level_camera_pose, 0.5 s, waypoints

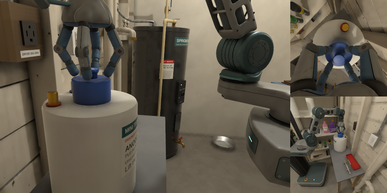R -124 75 450, 0 100 0, -3 0 100, 56, tips 0 -37 157, 38 0 157, 0 38 157, -38 0 157. Camera 399, 1 29 96, 100 -4 0
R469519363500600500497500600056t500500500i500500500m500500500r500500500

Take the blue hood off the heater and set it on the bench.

R469519362500600500497500600042t500507500i491500501m500491501r509500501
